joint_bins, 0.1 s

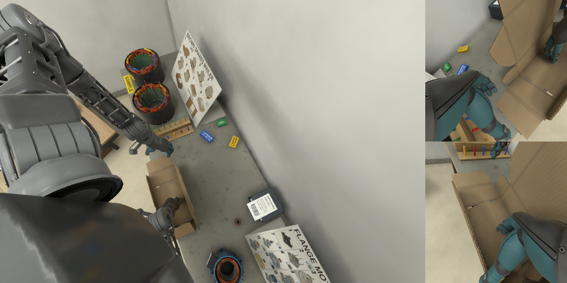R joints -12 0 -80 82 -19 -68 61, 16 169 44, -43 -6 -90, 81 40 -42, 96, tips 16 -10 123, 21 104 125, 4 107 126, -13 106 122. L joints -37 92 -41 117 1 -13 63, 126 406 105, -36 10 -93, -80 49 36, 81, tips 15 1 124, 22 -94 125, 4 -94 126, -12 -95 122. Torso joints 613. Base. Head 55 69. Camera 192 46 931, 21 30 -93, 82 -57 0

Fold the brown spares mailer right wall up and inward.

128 128 128 128 128 128 128 255 128 128 128 128 128 128 128 128 128 128 128 128 133 129 114 131 92 124 166 215 128 128 128 128 128 128 128 128 128 128 128 128 128 128 128 128 128 128
